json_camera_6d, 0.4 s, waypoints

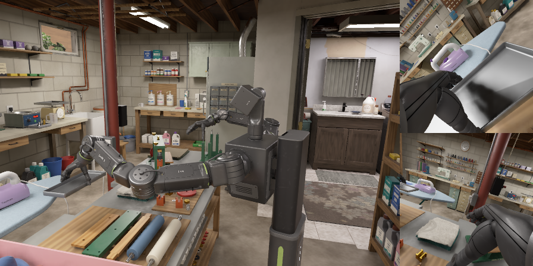R -27 13 1627, -39 90 -21, -91 -33 25, 81, tips 13 -10 103, 18 89 104, 3 90 105, -11 90 102, -24 88 86. L -514 209 1174, -1 98 19, 97 5 -23, 81, tips 13 13 101, 18 -96 100, 4 -95 102, -10 -95 99, -23 -88 85. Base. Camera 667, 2 -98 -20
{"right": {"position": [-0.027, 0.013, 1.627], "rotation": [-0.152, -0.287, -0.946, -0.910, -0.334, 0.248], "gripper": 0.081, "thumb": [0.013, -0.010, 0.103], "index": [0.018, 0.089, 0.104], "middle": [0.003, 0.090, 0.105], "ring": [-0.011, 0.090, 0.102], "little": [-0.024, 0.088, 0.086]}, "left": {"position": [-0.514, 0.209, 1.174], "rotation": [0.240, -0.186, 0.953, 0.971, 0.052, -0.235], "gripper": 0.081, "thumb": [0.013, 0.013, 0.101], "index": [0.018, -0.096, 0.100], "middle": [0.004, -0.095, 0.102], "ring": [-0.010, -0.095, 0.099], "little": [-0.023, -0.088, 0.085]}, "base": [0.000, 0.000, 0.000]}

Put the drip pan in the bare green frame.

{"right": {"position": [-0.027, 0.012, 1.627], "rotation": [-0.152, -0.288, -0.946, -0.910, -0.334, 0.248], "gripper": 0.081, "thumb": [0.013, -0.010, 0.103], "index": [0.018, 0.089, 0.104], "middle": [0.003, 0.090, 0.105], "ring": [-0.011, 0.090, 0.102], "little": [-0.024, 0.088, 0.086]}, "left": {"position": [-0.514, 0.139, 1.160], "rotation": [0.240, -0.191, 0.952, 0.971, 0.061, -0.233], "gripper": 0.081, "thumb": [0.011, -0.001, 0.104], "index": [0.018, -0.088, 0.103], "middle": [0.003, -0.088, 0.104], "ring": [-0.011, -0.092, 0.101], "little": [-0.023, -0.089, 0.086]}, "base": [0.000, 0.000, 0.000]}
